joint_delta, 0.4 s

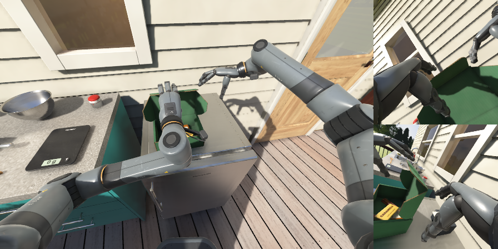R joints 71 55 -50 68 130 -63 -45, 687 -128 220, -2 44 -90, 39 83 40, 96, tips 16 -13 122, 29 105 124, 6 107 125, -18 107 121. L joints 38 33 -60 122 -44 -91 76, 553 46 247, 83 15 -53, -52 -9 -85, 96, tips 17 13 122, 29 -106 124, 6 -107 125, -18 -107 121. Torso joints 633. Base. Head -1 45. Camera 132 -2 541, 71 -1 -70, -2 -100 0

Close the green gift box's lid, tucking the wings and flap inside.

R502485490533479537533500t500500500i501502500m500500500r499501500 L496529574562649529419500t500500500i500499500m500500500r500500500 B500500500
